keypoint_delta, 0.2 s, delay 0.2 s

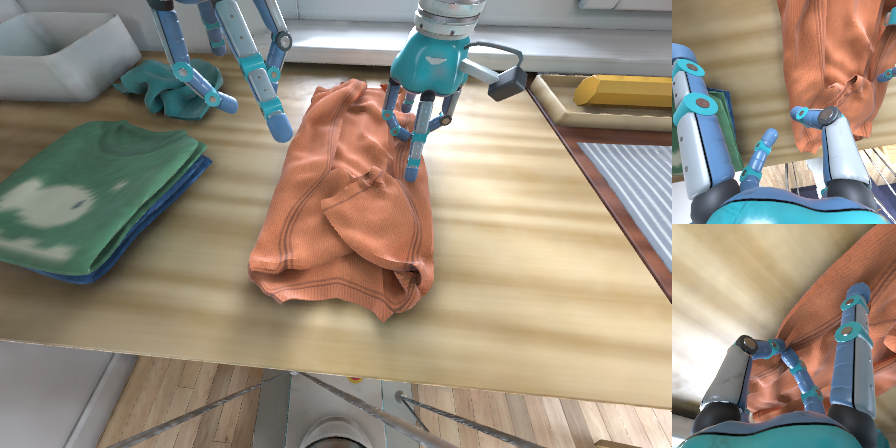R 105 219 301, -2 100 0, -99 -2 13, 0, tips 0 -8 120, 83 0 119, 0 5 118, -76 0 122. L -87 125 239, 7 100 -1, 87 -5 50, 25, tips 0 19 123, 96 0 108, 0 -19 123, -96 0 109. Base. Head 0 56. Camera 239, 0 83 56, 100 0 0

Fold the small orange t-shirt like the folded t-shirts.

R491489502499499500499499500t500523482i502500498m500471472r501500500 L500500500504500503496500498t500500500i499500500m500500500r500500500
